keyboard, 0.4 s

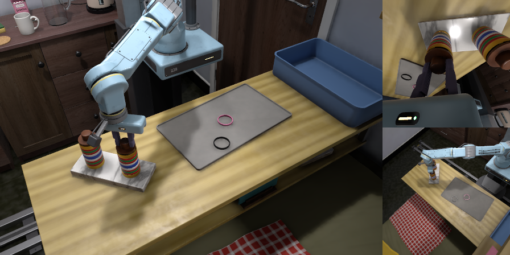R -206 628 630, 0 100 0, -99 0 17, 28. Base. Camera 775, -1 68 74, 100 2 0

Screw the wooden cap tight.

> d1 w4 e20 x7
